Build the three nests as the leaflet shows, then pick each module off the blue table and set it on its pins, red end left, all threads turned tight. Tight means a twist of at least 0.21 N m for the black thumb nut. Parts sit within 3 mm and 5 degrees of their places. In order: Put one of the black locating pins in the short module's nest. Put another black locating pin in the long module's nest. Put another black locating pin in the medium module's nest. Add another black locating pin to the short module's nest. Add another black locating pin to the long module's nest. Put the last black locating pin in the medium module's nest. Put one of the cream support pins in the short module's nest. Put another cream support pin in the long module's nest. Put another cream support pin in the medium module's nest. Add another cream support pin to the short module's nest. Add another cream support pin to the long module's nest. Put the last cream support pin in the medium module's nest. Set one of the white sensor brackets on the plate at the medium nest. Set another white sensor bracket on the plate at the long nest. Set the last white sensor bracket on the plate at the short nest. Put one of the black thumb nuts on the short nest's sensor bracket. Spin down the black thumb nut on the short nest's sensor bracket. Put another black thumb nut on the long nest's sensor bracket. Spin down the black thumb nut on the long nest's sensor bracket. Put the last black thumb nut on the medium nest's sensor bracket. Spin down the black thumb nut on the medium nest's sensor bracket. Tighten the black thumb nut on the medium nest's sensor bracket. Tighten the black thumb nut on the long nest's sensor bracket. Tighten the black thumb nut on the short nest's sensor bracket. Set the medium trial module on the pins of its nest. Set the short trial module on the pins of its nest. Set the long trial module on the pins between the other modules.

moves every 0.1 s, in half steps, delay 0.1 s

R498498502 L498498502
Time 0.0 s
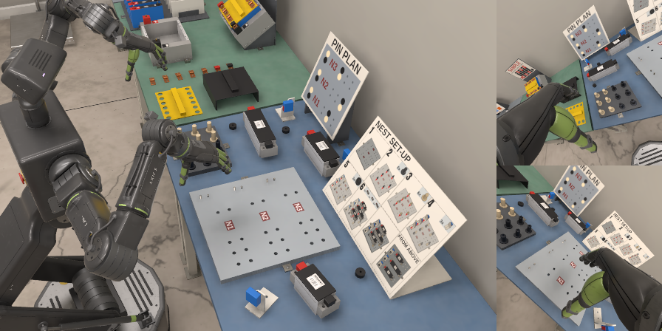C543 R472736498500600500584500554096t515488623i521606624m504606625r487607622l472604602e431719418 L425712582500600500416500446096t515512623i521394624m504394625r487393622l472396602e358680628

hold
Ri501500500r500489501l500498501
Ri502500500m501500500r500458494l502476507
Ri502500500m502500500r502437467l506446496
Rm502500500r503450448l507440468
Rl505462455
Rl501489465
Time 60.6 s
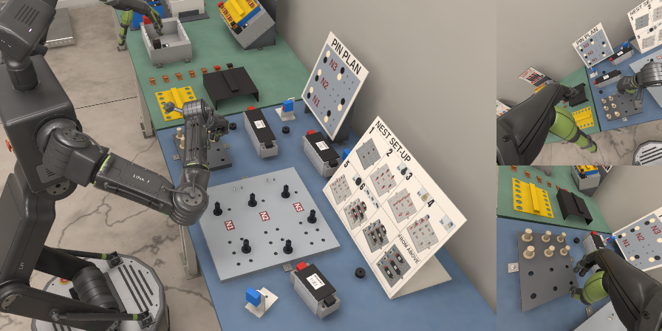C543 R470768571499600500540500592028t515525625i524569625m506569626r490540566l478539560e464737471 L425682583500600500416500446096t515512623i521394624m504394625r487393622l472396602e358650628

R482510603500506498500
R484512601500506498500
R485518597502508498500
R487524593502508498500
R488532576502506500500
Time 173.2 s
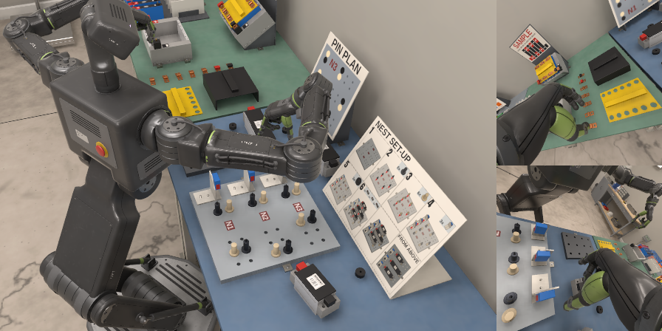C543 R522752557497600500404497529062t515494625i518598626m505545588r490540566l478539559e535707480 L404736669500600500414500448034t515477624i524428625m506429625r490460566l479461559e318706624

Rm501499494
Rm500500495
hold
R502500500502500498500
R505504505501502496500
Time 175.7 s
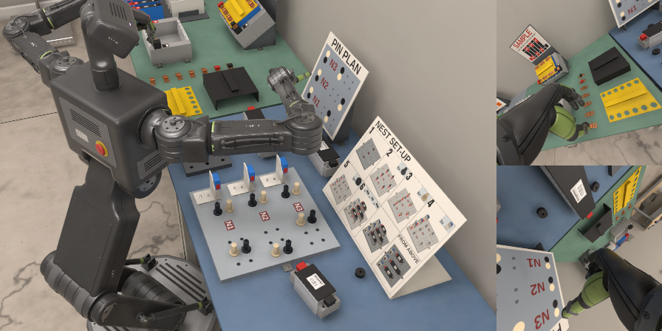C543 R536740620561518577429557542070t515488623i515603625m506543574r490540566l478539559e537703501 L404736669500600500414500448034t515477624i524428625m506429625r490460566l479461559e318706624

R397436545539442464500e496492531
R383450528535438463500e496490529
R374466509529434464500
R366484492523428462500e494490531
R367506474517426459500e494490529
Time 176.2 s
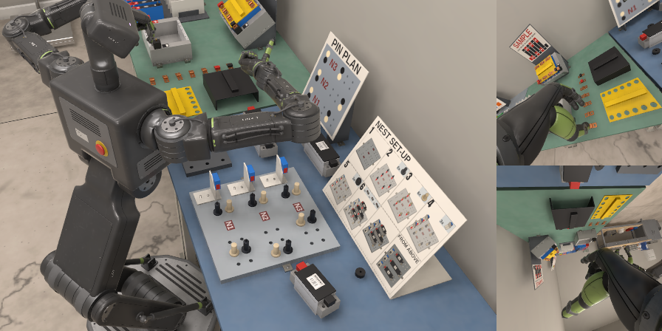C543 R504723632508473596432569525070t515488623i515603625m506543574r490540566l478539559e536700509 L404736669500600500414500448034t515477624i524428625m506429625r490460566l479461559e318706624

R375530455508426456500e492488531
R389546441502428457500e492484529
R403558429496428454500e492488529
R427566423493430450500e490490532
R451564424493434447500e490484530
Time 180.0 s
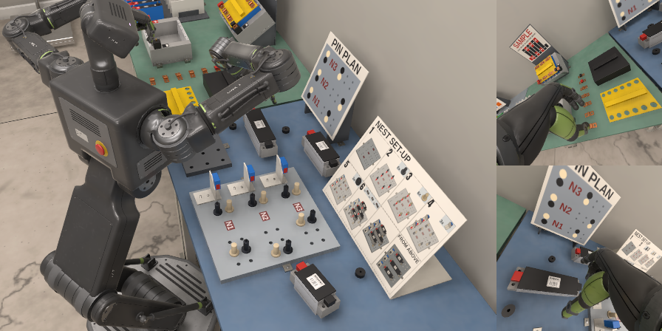C543 R507750597500600499600500500070t515488623i515602625m506543574r490540566l478539559e523681535 L404736669500600500414500448034t515477624i524428625m506429625r490460566l479461559e318706624

R517510506498500500500t500513501i500489500
R521512509i500491499
R524516511498498500500i500490500
R528520512498500500500t500503498i500489500
R530522514498500500500t500507499i500495500
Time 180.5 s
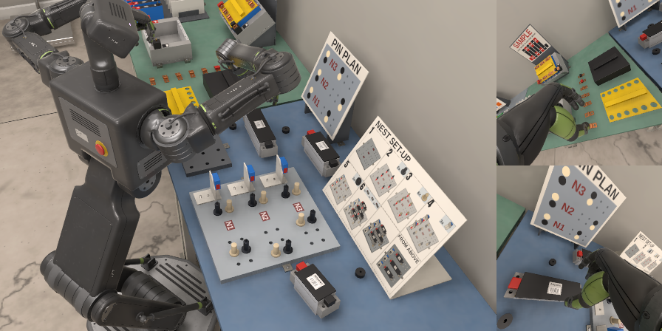C543 R512754600500600498600500501044t515504625i515583625m506543574r490540566l478539559e523683536 L404736669500600500414500448034t515477624i524428625m506429625r490460566l479461559e318706624

R532524516498500498500t500509500i500495500
R534528515498500498500t500511500
R534528515498500500500t500503500i500494499
R532528516498500500500t500512498i501485497m500500498r500500498l500501498
R532530516498500498500t500501500i500498500m501500500r500499500l501500500
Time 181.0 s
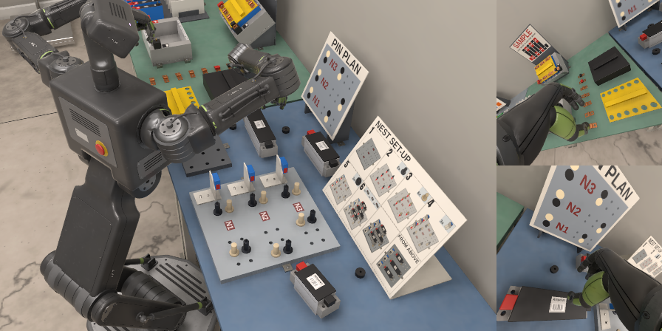C543 R521762605499600495600501500029t515515625i515575625m506543574r490540566l478539559e523688539 L404736669500600500414500448034t515477624i524428625m506429625r490460566l479461559e318706624

R532532514498500498500t500511499i500493499m500500499r500500499l501500499
R530532514t500498500i499509501m500500501r500500501l500500501
R528532512498498500500t500498500l500500501
R524534511
R521536509
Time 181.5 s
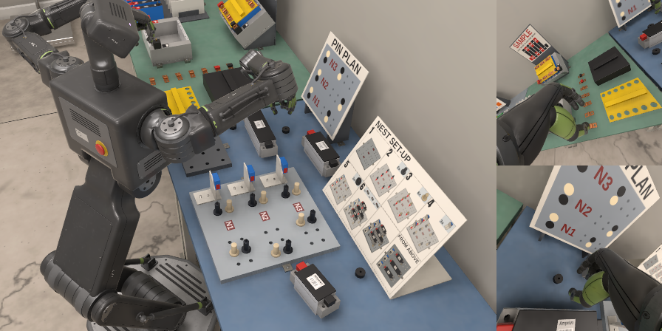C543 R529771610500600492600500501023t515520624i515573625m506543574r490540566l479539559e522695543 L404736669500600500414500448034t515477624i524428625m506429625r490460566l479461559e318706624

R517532506500500498500
R510528503
R504524499500500500500
R502520498
R502516498
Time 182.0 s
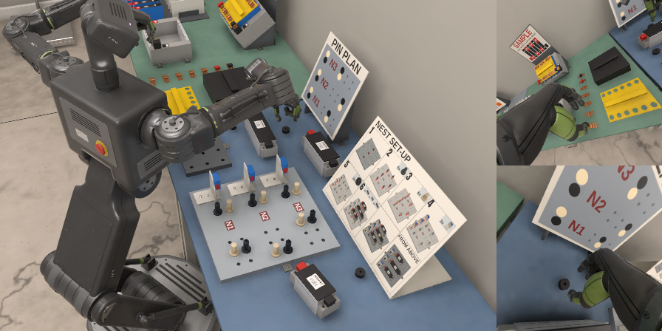C543 R533780612500600491600500501026t515518624i515576625m506543574r490540566l479539560e521701545 L404736669500600500414500448034t515477624i524428625m506429625r490460566l479461559e318706624

R500510498
R500504498
hold
hold
hold
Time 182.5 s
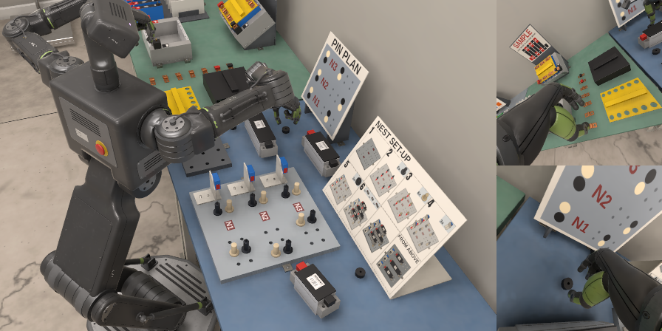C543 R533783612500600491600500501026t515518624i515576625m506543574r490540566l479539560e521703546 L404736669500600500414500448034t515477624i524428625m506429625r490460566l479461559e318706624

R496512499
R492528499500502500500
R494538499
R498534498
R500520498
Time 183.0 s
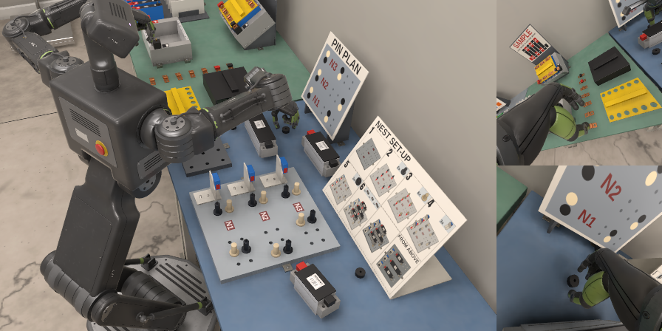C543 R532790612500600490600500500026t515518624i515576625m506543574r490540566l479539560e519706548 L404736669500600500414500448034t515477624i524428625m506429625r490460566l479461559e318706624

hold
hold
hold
Rt500505500i500496500
hold
R501498496t500505500i500496500
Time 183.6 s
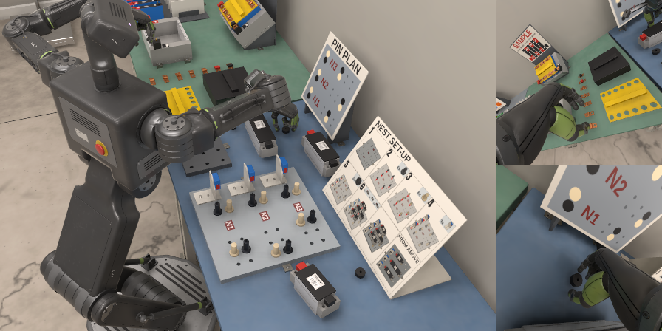C543 R532791612500600491600500500023t515521624i515574625m506543574r490540566l479539560e519708548 L404736669500600500414500448034t515477624i524428625m506429625r490460566l479461559e318706624

Rt500504500i500496500
Ri500496500
Rt500503500i500496500
Rt500503500i500496500
Rt500503500i500496500
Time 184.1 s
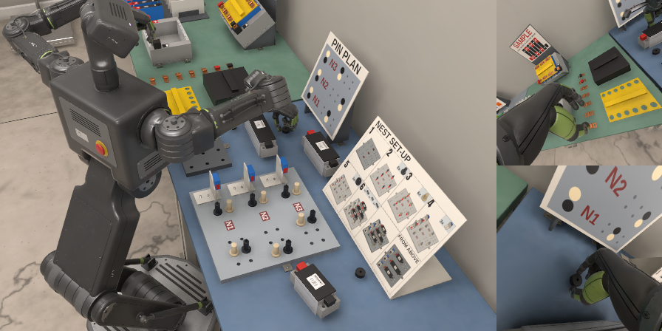C543 R532791612500600491600500500015t515526624i515568625m506543574r490540566l479539560e519708548 L404736669500600500414500448034t515477624i524428625m506429625r490460566l479461559e318706624

Rt500504500i500496500
Rt500501500i500501500
Rt500503499i500497499
Rt500507498i501492498m500500498r500500497l500500498
R502496498t500510497i501488497m500500497l501500497
R500480498m500500497r500500497
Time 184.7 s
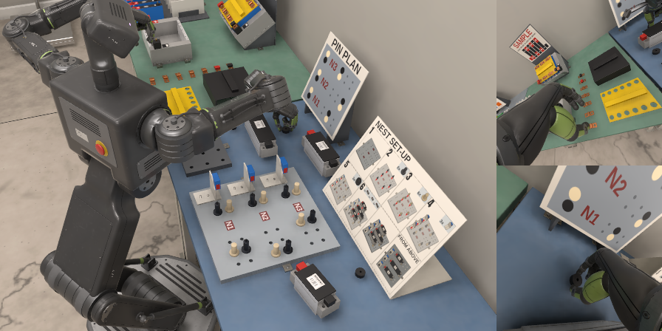C543 R532791612500600491600500500011t515529624i515566625m506543573r490540564l479539559e519708548 L404736669500600500414500448034t515477624i524428625m506429625r490460566l479461559e318706624

R499460496t501510497m500500497r500500497l501501497
R496444486502504500500m500500497r500500497
R492434471500508500500t501510498m500500497r500500497l500500498
R488432445500516500500m500500497r500500497l500500498
R483434424500524500500
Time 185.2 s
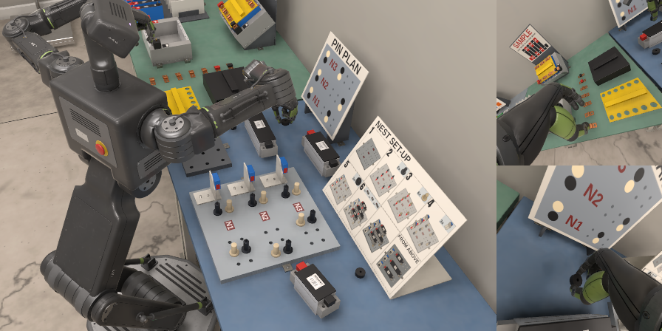C543 R531778608500600491600500496010t515529624i515565625m506544568r490540560l479540555e521701545 L404736669501600500414500448034t515477624i524428625m506429625r490460566l479461559e318706624

R479442410500528500500m500500497r500501497l500501498
R477450404500530502500
R476456400498532502500
R476462398498534502500m500501498r500501499l500501499
R476470396498534500500e513464446
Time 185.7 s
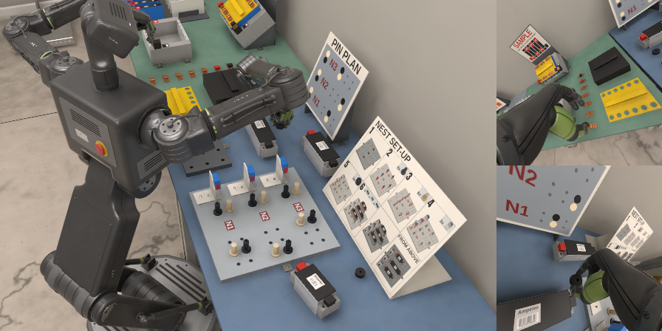C543 R525764584498600492595500469010t515529624i515565625m507544564r490541557l479541552e529690529 L404736669501600500414500448034t515477624i524428625m506429625r490460566l479461559e318706624

R477478394498534500500e509464446
R475488392498536500500r499501499e514484442
R475504392498534502500e518504439
R478526400498532502500e515518449
R482546416498528500500
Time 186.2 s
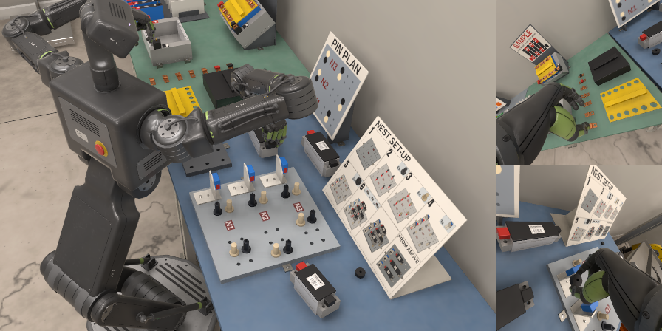C543 R519761556495600493581500441011t515529624i515565625m507545563r490542556l478541551e533685513 L404736669501600500414500448034t515477624i524428625m506429625r490460566l479461559e318706624

R488566441498518500500
R493574465500510500500
R498564482500506500500
R499544494
R500522498
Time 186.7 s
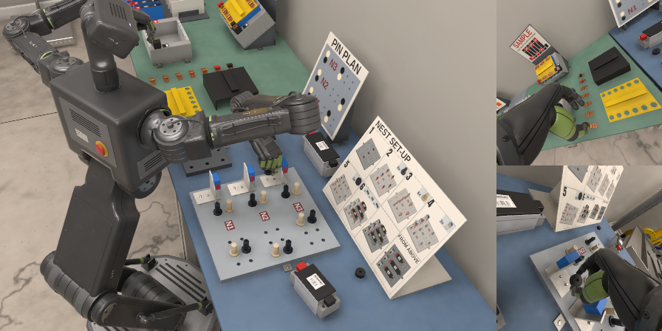C543 R516778544495600493572499431011t515529624i515565625m507545563r490542556l478541551e536695508 L404736669500600500414500448034t515477624i524428625m506429625r490460566l479461559e318706624

hold
hold
hold
R498506498
R496514499
R496512499
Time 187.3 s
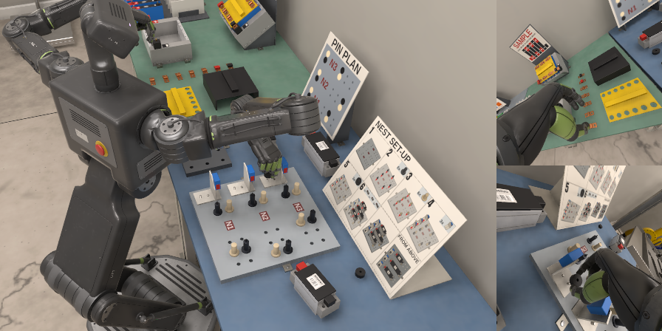C543 R516780544494600493572499431011t515529624i515565625m507545563r490542556l478541551e536697510 L404736669500600500414500448034t515477624i524428625m506429625r490460566l479461559e318706624

R500506498
R500506498
R500506498
R500506498
R500508498
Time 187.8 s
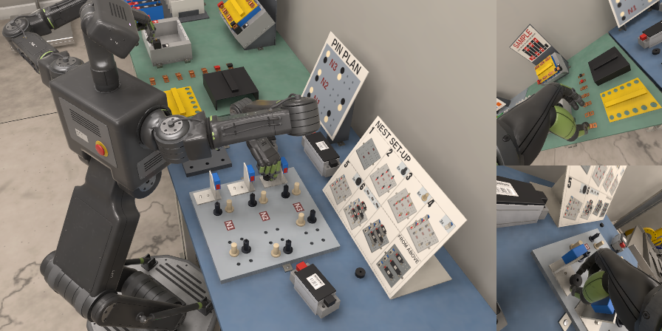C543 R515783545494600493572499431011t515529624i515565625m507545563r490542556l478541551e536698511 L404736669500600500414500448034t515477624i524428625m506429625r490460566l479461559e318706624

R500506498
R501502496
R501502496
Rt500511497r500501500
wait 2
R499502496500510500500t500515496i502486496
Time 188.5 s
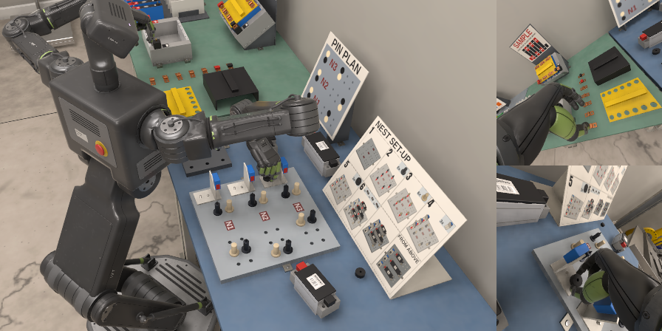C543 R516784545494600493572499431011t515529624i515565625m507545563r490543556l478541551e536699511 L404736669501600500414500448034t515477624i524428625m506429625r490460566l479461559e318706624

R499502496500522500500t501516495i503485495
R499502496500528500500
R499502496500530500500e500502502
R499502496500532502500
R499502496500532502500
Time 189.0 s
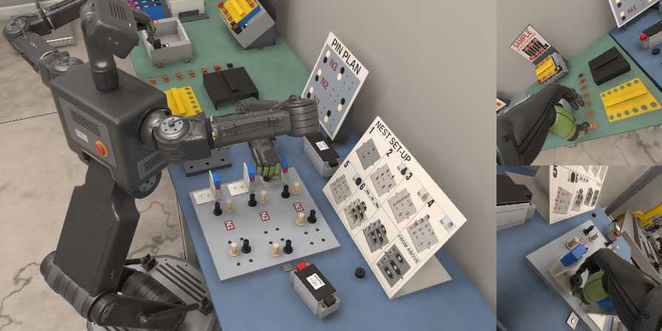C543 R516784545493600494556499417010t514529624i516564625m507545563r490543556l478541551e536700512 L404736669500600500414500448034t515477624i524428625m506429625r490460566l479461559e318706624

R499502496500530500500
R499502496500526500500
R499502496500516500500
hold
Rt504516496i501486496
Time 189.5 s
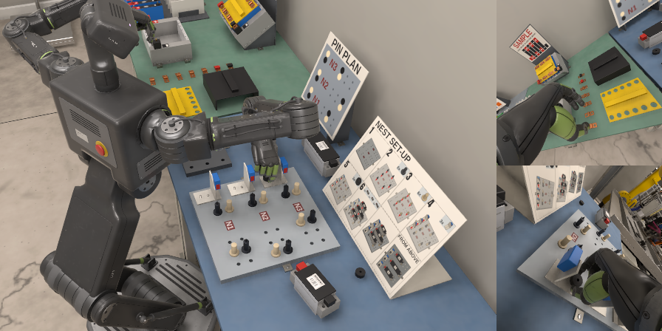C543 R516784545492600496537499407010t514529624i516564625m507545563r490543556l478541551e536701511 L404736669501600500414500448034t515477624i524428625m506429625r490460566l479461559e318706624

hold
Rt503512497i501489497
R499500496t500504499i501496499
Rt499499500i501501500
R499498496t499497500i501503500
R499494496t499495500i500505500
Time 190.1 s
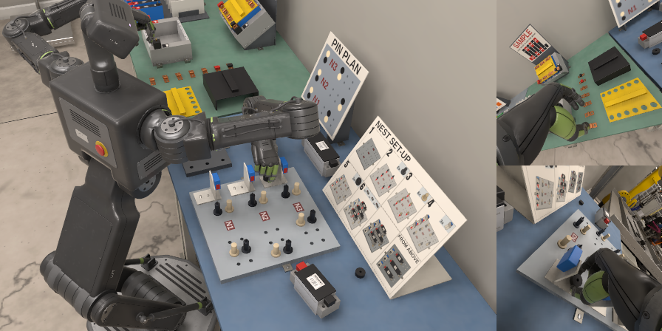C543 R516784545492600496537499407012t515528624i516565625m507545563r490543556l478541551e536701511 L404736669500600500414500448034t515477624i524428625m506429625r490460566l479461559e318706624

R500484498500502500500t500482500i500518501m500499505r500498503l500499501
R498476502502504500500t500481500i499518501m500500506r500497504l501498505
R495482509502512498500t500486500i499513500m500500507r500498506l500499504
R492492517503522495500t500495500m500500506
R491498525503530494500t501499500m500499505r500500502l500500502
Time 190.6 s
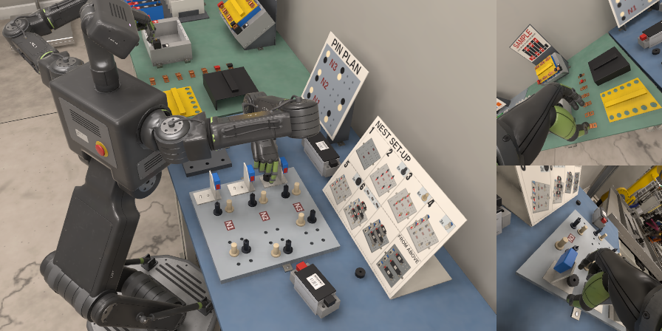C543 R515781546493600497532499405041t514508624i515585626m507544569r490540560l478540555e536699511 L404736669500600500414500448034t515477624i524428625m506429625r490460566l479461559e318706624

R490500530503534492500i500501500r500500502
R490500530503534490500r500500502e493498533
R490498530503536490500r500500502l501500502
R490498528503532492500r500500502
R489500526501528494500r500500502
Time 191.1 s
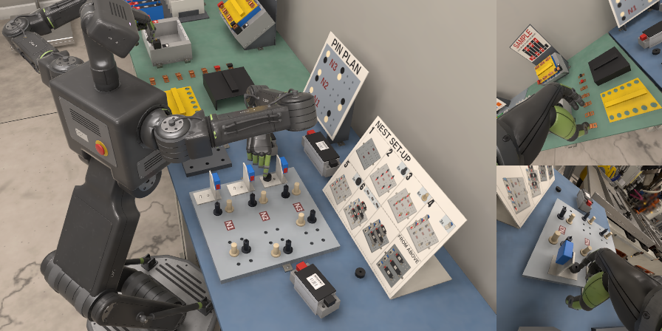C543 R513781554501600500502500400042t515507624i515586626m507543574r490540564l478540557e534700518 L404736669500600500414500448034t515477624i524428625m506429625r490460566l479461559e318705624

R493498519501522494500l500500501
R495498511501516496500l500499501
hold
hold
hold
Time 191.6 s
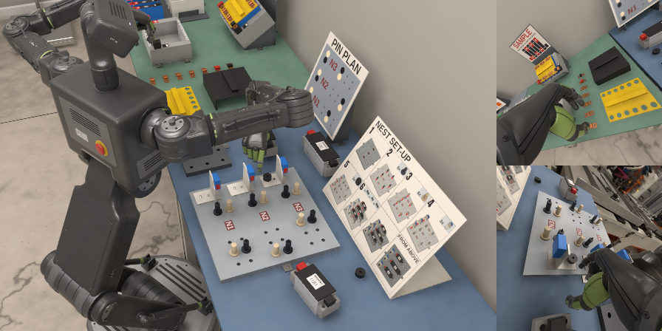C543 R511781559505600499483500401042t515507624i515586626m507543574r490540566l479539560e533701522 L404736669500600500414500448034t515477624i524428625m506429625r490460566l479461559e318705624

R519508505500500500500
R538516511
R546514498
R544506480
R526500458
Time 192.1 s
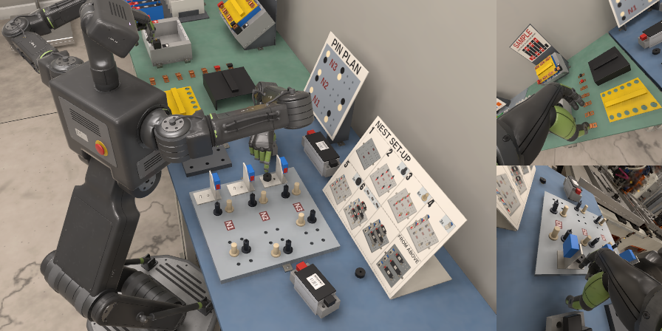C543 R518783560505600499483500401042t515507624i515586626m507543574r490540566l479539560e533702522 L404736669500600500414500448034t515477624i524428625m506429625r490460566l479461559e318705624

R507498447500500500500
R482500458
R465500479i499506499
R459498508i498506499
R462498530
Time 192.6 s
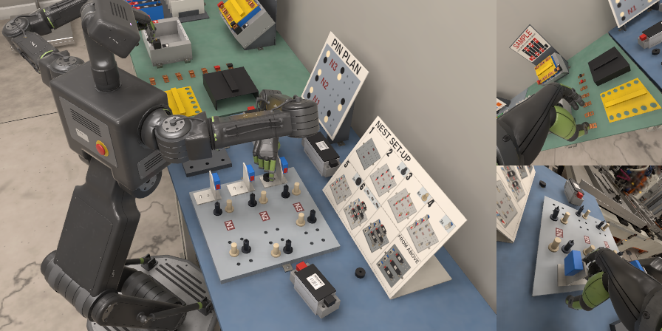C543 R519784551505600499484500401043t515507624i517587626m507543574r490540566l479539560e535702514 L404735669500600500414500448034t515477624i524428625m506429625r490460566l479461559e318705624

R484498545i497496500
R513498547i498491501
R536496527i501486502e496496513
R548498497i504484502e503490490
R543500464i504488501
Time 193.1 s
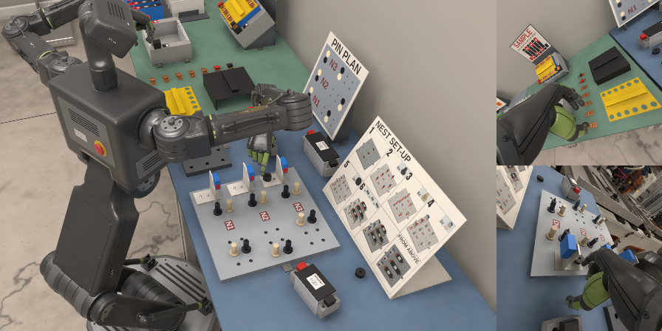C543 R515783560504600499482500402045t515507624i512592624m507543574r490540566l479539560e533703522 L403736669501600500414500448034t515477624i524428625m506429625r490460566l479461559e318706624

R513500448i501499500
R482498458i500503500
R461498481i500508500
R457498510i499506500
R462498532i498503500
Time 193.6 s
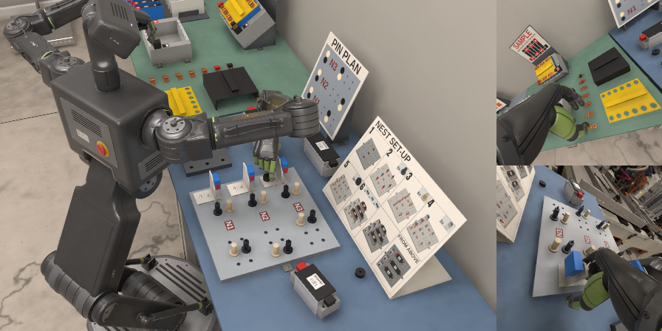C543 R519784551505600499483500401042t515507624i517585625m507543574r490540566l479539560e535702514 L405735669500600500414500448034t515477624i524428625m506429625r490460566l479461559e318706624

R486498546i497497500
R513498547i498491501
R536498527i501486502
R550498499i504484502
R545500463i504488501
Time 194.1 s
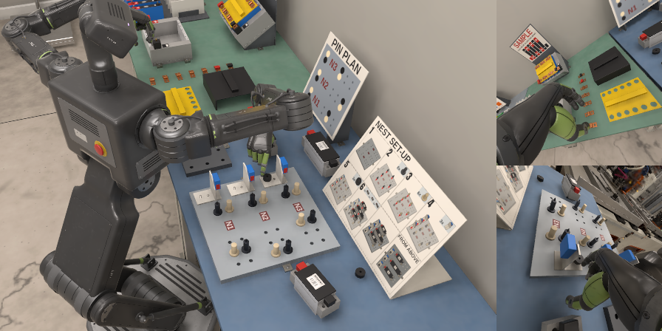C543 R515784559504600499482499402045t515507624i511592625m507543574r490540566l479539560e533703522 L403736669501600500414500448034t515477624i524428625m506429625r490460566l479461559e318706624

R513502446i502499500
R482498460i501504500
R461496483i500508500
R457496510i499506500
R462498532i498502500e490500542
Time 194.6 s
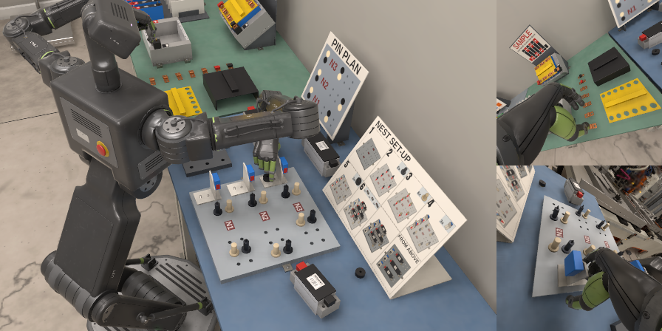C543 R519784551505600499483500401042t515507624i518586626m507543574r490540566l479539560e536702514 L405735669500600500414500448034t515477624i524428625m506429625r490460566l479461559e318706624

R488498546i498496500e488498544
R515498546i498491500
R536498527i500486501
R550498499i504484502
R543502464i504489501
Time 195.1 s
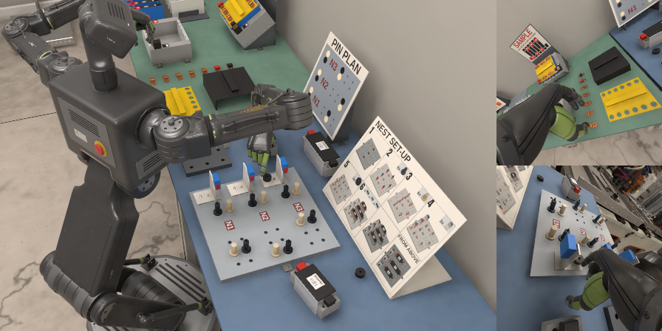C543 R515784560504600499482500402045t515507624i512591624m507543574r490540566l479539560e533703522 L403736669501600500414500448034t515477624i524428625m506429625r490460566l479461559e318706624

R513502448i502499500
R482498460i500504500
R463496483i499508500
R457496510
R462498532i498502500
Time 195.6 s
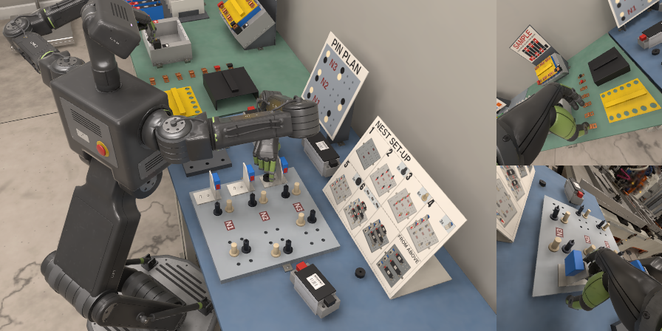C543 R519784551505600499483500401042t515507624i517586626m507543574r490540566l479539560e535702514 L405735669500600500414500448034t515477624i524428625m506429625r490460566l479461559e318706624

R486498544i497496500
R509496547i499491501
R500484528i501487501
R483474506i504487501
R479482495i502496500
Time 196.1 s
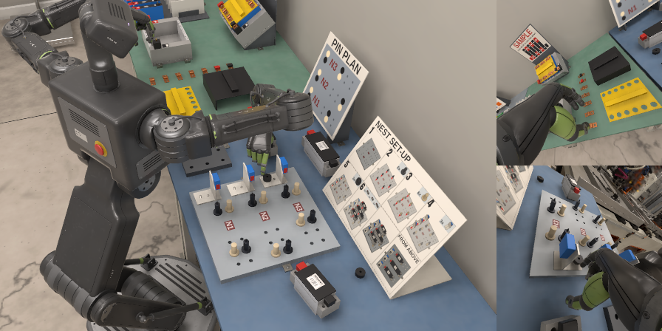C543 R514783559505600499483500401043t515507624i514588625m507543574r490540566l479539560e533703522 L404736669501600500414500448034t515477624i524428625m506429625r490460566l479461559e318706624

Ri501501500
Ri500503500
R500498498
hold
hold
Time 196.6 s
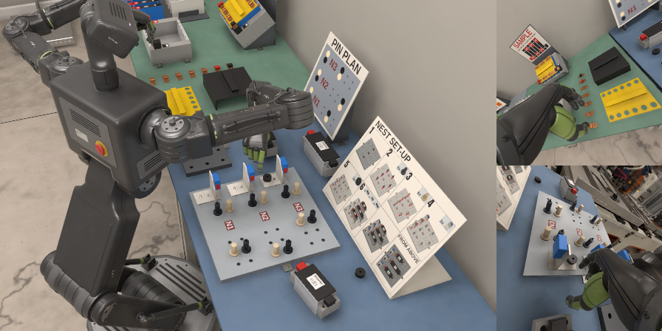C543 R511781559505600499483500401042t515507624i515586625m507543574r490540566l479539560e533702522 L404736669501600500414500448034t515477624i524428625m506429625r490460566l479461559e318706624

R517510506
R534520511
R542516500
R544506482e505492481
R528500458e511490462
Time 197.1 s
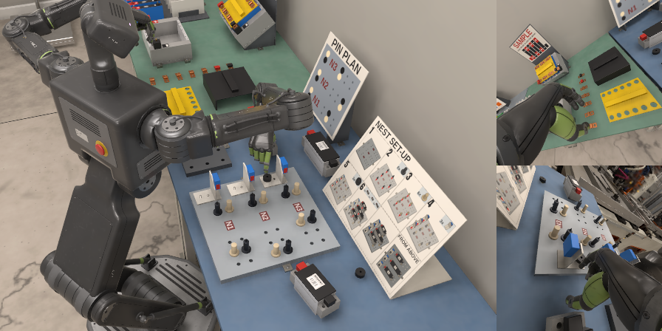C543 R517784560505600499483500401042t515507624i515586625m507543574r490540566l479539560e533703522 L404736669500600500414500448034t515477624i524428625m506429625r490460566l479461559e318706624

R507498447
R484498458
R465500479i499508500
R460500502i498507500
R462498519
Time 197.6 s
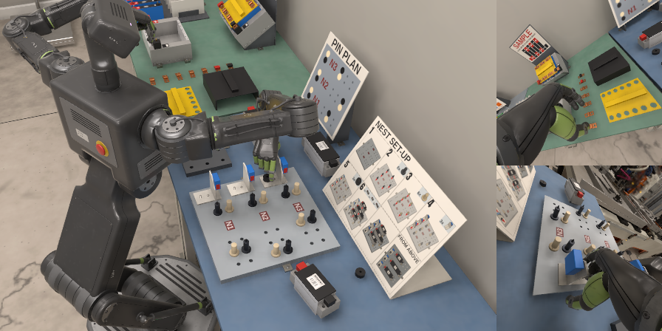C543 R519784551505600499484500401042t515507624i517586625m507543574r490540566l479539560e535702514 L404735669500600500414500448034t515477624i524428625m506429625r490460566l479461559e318705624

R474498532i497497500
R487496534i498493500
R488484518i500490501
R487476492i501490501
R506484459i501496500
